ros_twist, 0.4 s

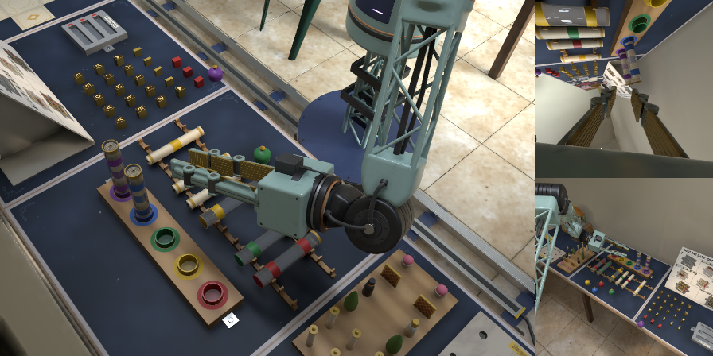R 902 226 191, 35 -91 -24, 90 26 34, 38. Base. Camera 1202 711 896, -43 -43 -79, -75 66 5

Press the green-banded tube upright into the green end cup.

twist: {linear: {x: -0.092, y: 0.075, z: -0.044}, angular: {x: 0.88, y: -0.41, z: -0.87}}
gripper: {position: 0.038}
cmd_vel: {linear: {x: 0.000, y: 0.000}, angular: {z: 0.000}}
